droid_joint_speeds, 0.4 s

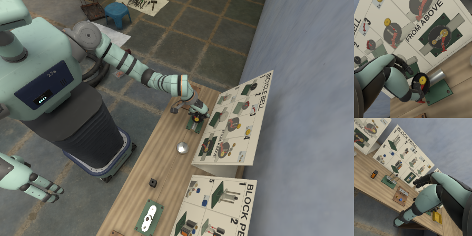R joints 118 81 -59 118 -126 117 -154, 458 -195 346, 0 0 -100, 100 0 0, 81, tips 13 -10 103, 18 89 104, 3 90 105. L joints 56 28 -3 95 56 -132 77, 628 280 96, -1 6 -100, -94 -33 -1, 14, tips 14 -20 91, 14 -57 92, 6 -37 57. Torso joints 177. Base. Camera 708 -102 751, -20 43 -88, 84 54 7

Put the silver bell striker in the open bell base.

[0.00, 0.00, 0.00, 0.00, 0.00, 0.00, 0.00, 0.00, 0.000, 0.000, 0.000, 0.000, 0.000, 0.000, 0.000, 0.000, 0.000, -0.34, 0.12, 0.29, 0.45, 0.35, -0.14, -0.17, 0.57, -0.003, 0.037, 0.006, -0.004, -0.038, 0.008, 0.000, 0.000, 0.005, 0.000, 0.000, 0.000, 0.000]
